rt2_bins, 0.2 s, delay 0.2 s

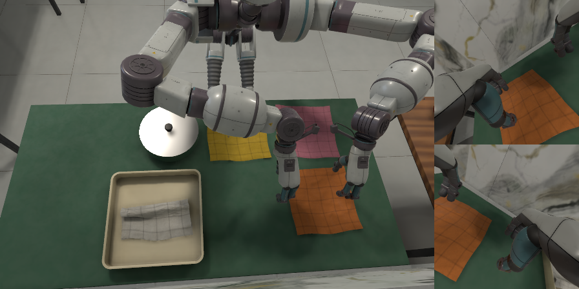R 773 71 939, 0 0 -100, 100 -2 0, 68, tips 21 14 153, 30 102 155, 6 102 155. L 775 283 940, 0 0 -100, -100 1 0, 68, tips 21 -14 153, 30 -102 155, 5 -102 154. Base. Camera 1035 -225 1850, -42 8 -90, 7 100 5

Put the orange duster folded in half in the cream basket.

0 128 128 128 128 128 128 108 128 128 128 128 128 128 128 128 128 128 128 128 128 128 128 108 128 128 128 128 128 128 128 128 128 128 138 128
